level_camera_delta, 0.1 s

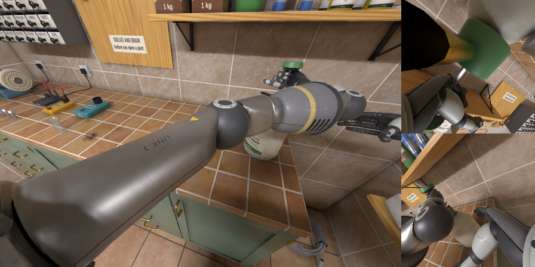R 384 202 271, -92 36 16, 25 23 94, 81, tips 13 -31 89, 18 110 90, 4 111 91, -10 111 87, -26 105 70. L 216 141 448, -90 -19 39, -38 -9 -92, 7, tips 13 -6 104, 6 -17 68, 4 -35 56, -8 -32 49, -19 -32 50. Camera 443, 0 64 77, 100 0 0

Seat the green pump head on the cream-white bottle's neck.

R500500500t499501500i500500500m500500500r500500500l500501499 L500496501500500500499t500499500i500501499m500500500r500500500l503501496
